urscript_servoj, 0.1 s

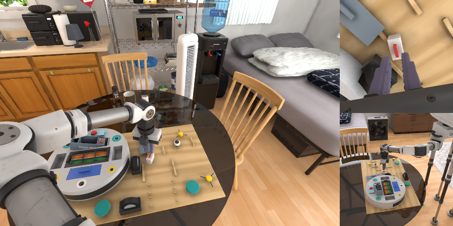R joints -37 106 105 107 79 72 -29, 712 -118 90, 0 0 -100, -60 -80 0, 18. Torso joints 591. Base. Camera 250 -32 656, 73 -30 -61, -37 -93 0
servoj([-0.6465, 1.8429, 1.8287, 1.8635, 1.3727, 1.2491, -0.5013])
rq_move(214)
set_torso([0.591])
set_base([0.000, 0.000, 0.0000])

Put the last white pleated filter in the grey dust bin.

servoj([-0.6395, 1.8166, 1.8621, 1.8618, 1.4066, 1.2241, -0.5094])
set_base([0.000, 0.000, -0.0007])
